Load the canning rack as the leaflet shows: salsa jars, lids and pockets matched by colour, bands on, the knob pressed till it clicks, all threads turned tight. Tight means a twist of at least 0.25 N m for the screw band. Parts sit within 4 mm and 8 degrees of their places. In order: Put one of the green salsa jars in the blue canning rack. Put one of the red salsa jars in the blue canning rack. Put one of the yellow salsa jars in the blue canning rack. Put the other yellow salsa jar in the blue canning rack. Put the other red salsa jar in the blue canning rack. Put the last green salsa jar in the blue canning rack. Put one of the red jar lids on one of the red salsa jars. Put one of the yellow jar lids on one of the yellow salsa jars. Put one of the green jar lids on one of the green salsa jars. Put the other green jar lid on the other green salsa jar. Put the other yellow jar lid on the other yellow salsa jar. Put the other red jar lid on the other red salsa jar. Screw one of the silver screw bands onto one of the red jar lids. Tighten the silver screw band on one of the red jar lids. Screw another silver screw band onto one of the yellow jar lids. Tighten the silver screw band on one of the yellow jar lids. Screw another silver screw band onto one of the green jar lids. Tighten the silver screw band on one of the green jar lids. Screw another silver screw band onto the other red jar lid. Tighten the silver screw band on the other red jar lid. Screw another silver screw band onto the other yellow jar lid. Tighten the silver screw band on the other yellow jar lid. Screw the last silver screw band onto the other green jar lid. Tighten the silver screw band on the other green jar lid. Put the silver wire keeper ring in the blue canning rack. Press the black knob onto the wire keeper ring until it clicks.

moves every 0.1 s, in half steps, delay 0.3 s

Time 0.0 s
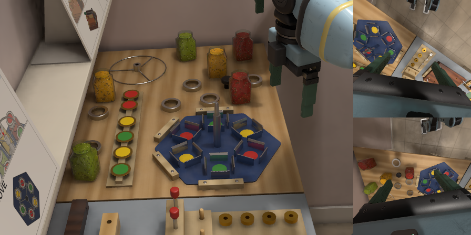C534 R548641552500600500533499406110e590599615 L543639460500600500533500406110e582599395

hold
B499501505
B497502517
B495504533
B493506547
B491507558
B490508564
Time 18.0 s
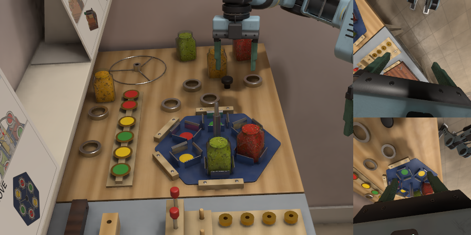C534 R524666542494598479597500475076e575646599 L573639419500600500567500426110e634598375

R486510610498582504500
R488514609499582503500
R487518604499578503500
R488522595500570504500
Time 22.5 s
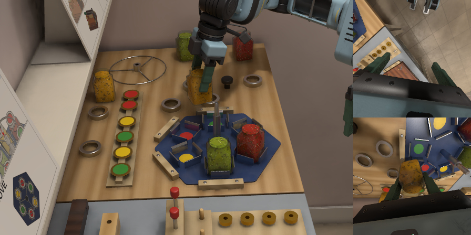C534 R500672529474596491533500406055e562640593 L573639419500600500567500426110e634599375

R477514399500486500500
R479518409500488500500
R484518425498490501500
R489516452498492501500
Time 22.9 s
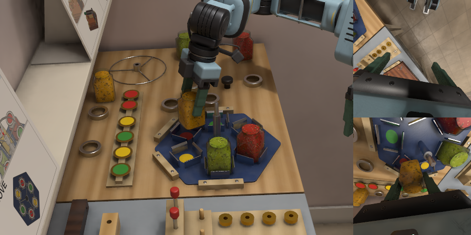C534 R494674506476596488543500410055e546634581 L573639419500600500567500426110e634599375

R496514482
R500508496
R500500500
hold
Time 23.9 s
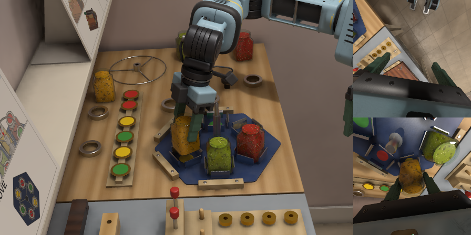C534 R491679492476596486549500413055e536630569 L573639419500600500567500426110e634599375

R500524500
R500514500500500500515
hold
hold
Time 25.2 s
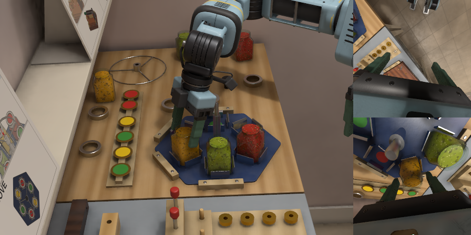C534 R490682493476596487549500413070e536630569 L573639419500600500567500426110e634599375

R457454574496512509500
R449464588496514512500
R448476594496516512500
R446486595496516512500
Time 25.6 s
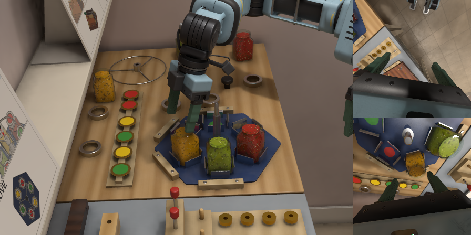C534 R487673498473595486546500411076e538630572 L573639419500600500567500426110e634599375

R443492594496516512500
R443496594496516512500
R443498594496516512500
R442502595497516514500
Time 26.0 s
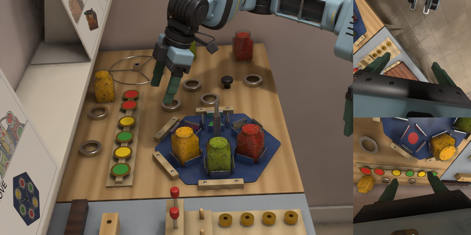C534 R476667519463592486535500406076e546634581 L573639419500600500567500426110e634599375

R440506594497516514500e517506516
R440510594498516513500e514500510
R439514592498516513500
R439520583498514513500
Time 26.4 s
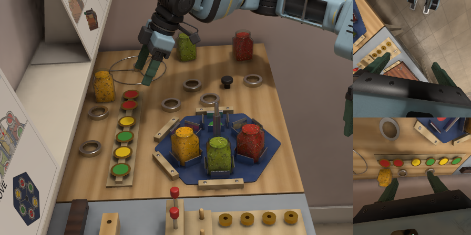C534 R464666540454588488524500403076e551638586 L573639419500600500567500426110e634599375

R443524571500512512500
R458522545500508507500
R473518521500504504500
R485510507
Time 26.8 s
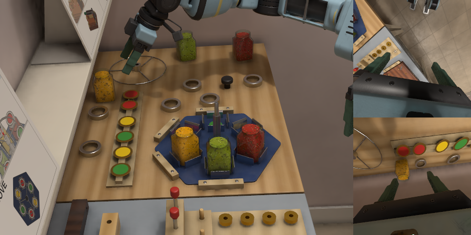C534 R451670560445583493513500401076e553638587 L573639419500600500567500426110e634598375

hold
hold
hold
R493510500500502500500
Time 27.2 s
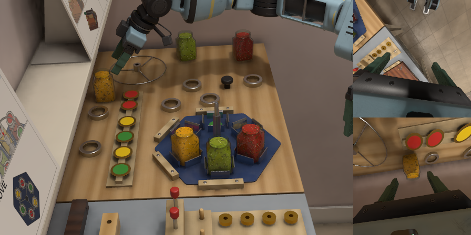C534 R444674567441581495509500400076e551637585 L573639419500600500567500426110e634598375

R483522499500504500500
R470538497500504500500
R460550497500504500500
R462550495
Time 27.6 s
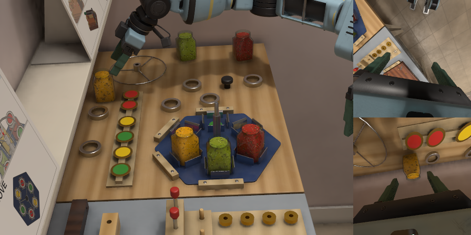C534 R443675567441581496508500400076e550637585 L573639419500600500567500426110e634598375

R470540497
R483524499
R491512501498500501470
hold
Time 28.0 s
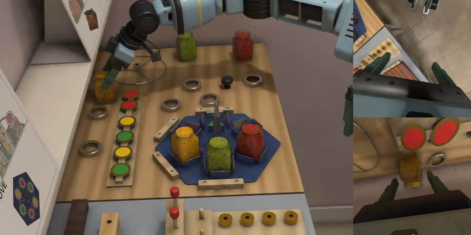C534 R435685566442581497505500400076e544634579 L573639419500600500567500426110e634598375

R499500498
hold
hold
hold
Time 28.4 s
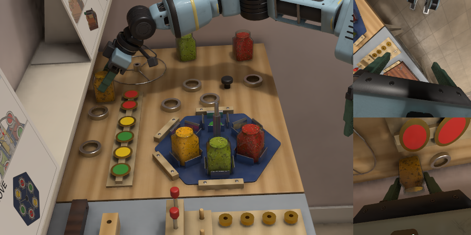C534 R433688567441581497505500400056e541634576 L573639419500600500567500426110e634598375

hold
R500488500
R502478499
R509474499
R521474496500498500500
R546466490500488500500
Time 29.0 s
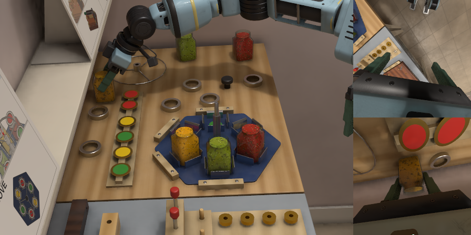C534 R433687566441581497505500400055e541634576 L573639419500600500567500426110e634598375

R570458480500476500500
R590458470500464500500e564534557
R597464459500454500500e567528550
R601474454500446500500
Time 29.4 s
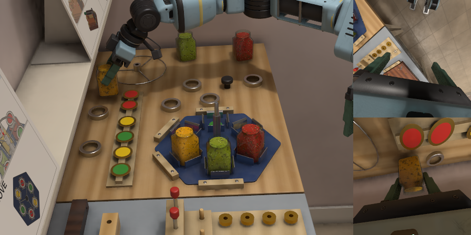C534 R438681565442581494509500400055e546636581 L573639419500600500567500426110e634598375

R600480449500442500500
R601484447500440500500
R603488443499436498500
R604492440499434498500e532518513
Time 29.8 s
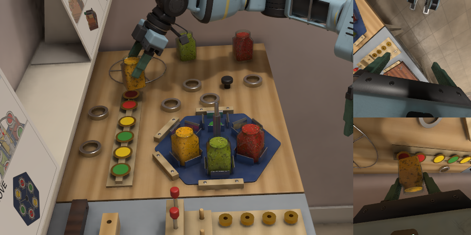C534 R459674556446581476541500409055e560643592 L573639419500600500567500426110e634598375

R604494440500434500500e525510510
R604498440500432500500e518512506
R603500438499430498500e508508502
R602504437499430498500e499504498
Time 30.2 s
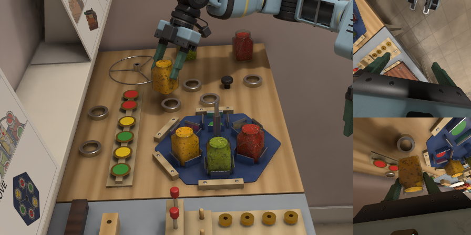C534 R481671544463581454578500437055e570649596 L573639419500600500567500426110e634599375

R602508437499430498500e496502498
R600510438499430498500e487498494
R597514440499432498500e481494493
R588520445500438500500e478490490
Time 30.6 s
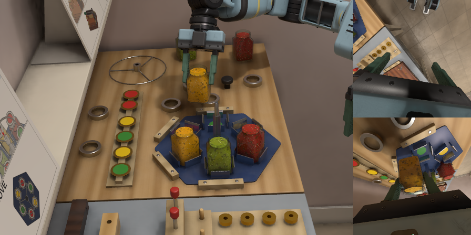C534 R503671530490581442599501484055e573651597 L573639419500600500567500426110e634599375

R575522454500446500500
R548520470499466498500
R522516486499484498500
R507508496
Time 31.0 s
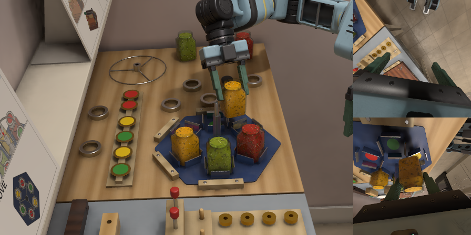C534 R524675517519581445594501534055e570650596 L573639419500600500567500426110e634599375

R502502499
hold
hold
R500512500
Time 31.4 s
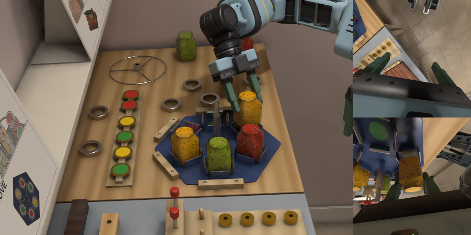C534 R530678513528581448587501549055e567649595 L573639419500600500567500426110e634599375

R500526500502500499500
R498534501
R498534501
R500522500
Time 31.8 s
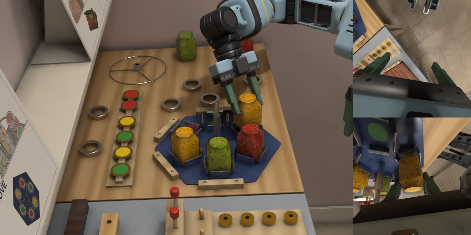C534 R531681513528581449587500549055e568649595 L573639419500600500567500426110e634599375

R501510502500500500514
hold
R500504500
R500502500
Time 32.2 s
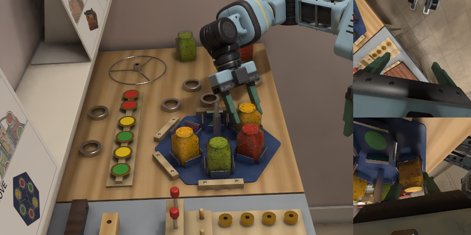C534 R530687513529581449587500549055e568650595 L573639419500600500567500426110e634599375

R500498500
R500482500
R500466500
R500464500
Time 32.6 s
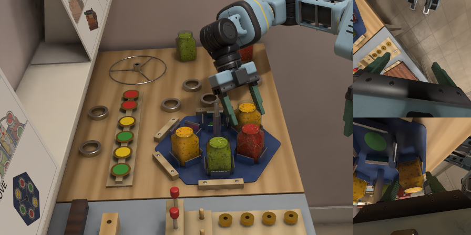C534 R530687513529581449587500549069e568650595 L573639419500600500567500426110e634599375

R501470502
R503472517500508500500e517502508
R504470537501520502506e537510514
R508472566504534502500e569528523
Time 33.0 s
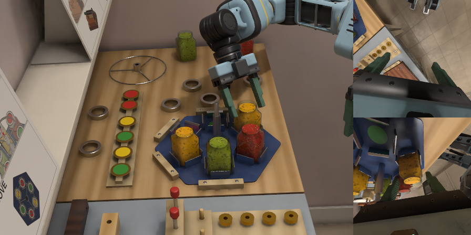C534 R530681513529581449587500549069e567650595 L573639419500600500567500426110e634599375

R509474591504546502500e594534526
R511478601506552501500e601530522
R512484606507554500500e602524517
R510488607506556499500e598518510
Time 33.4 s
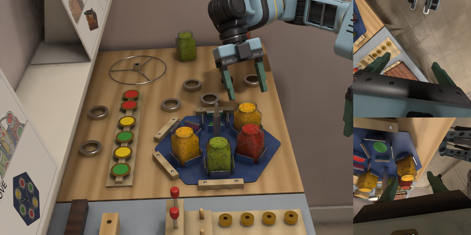C534 R532674524517583446595500531075e576653598 L573639419500600500567500426110e634599375

R511488609506556499500e592514504
R511490609506556499500e583504500
R510494611506558499500
R511494609506556499500
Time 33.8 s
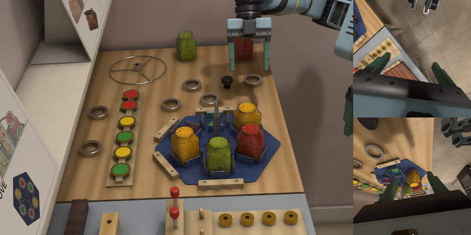C534 R534671547494585447599500488075e599658601 L573639419500600500567500426110e634598375

R512496610505556497500
R511498613507558496500
R510500611507558496500
R510502611504560495500
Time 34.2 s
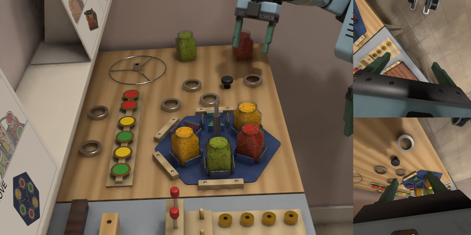C534 R537669572474587458585500447075e616659600 L573639419500600500567500426110e634599375

R511504613504560495500
R510510607504556495500
R508514596504550495500
R506518567502534496500
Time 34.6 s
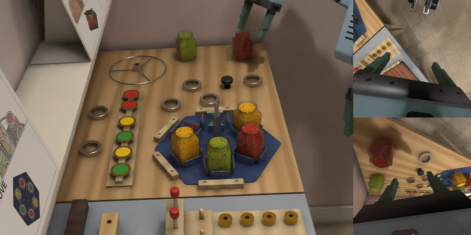C534 R540669597462589476552500415075e627657599 L573639419500600500567500426110e634599375

R504520537501520497500
R501512516
hold
R499500498
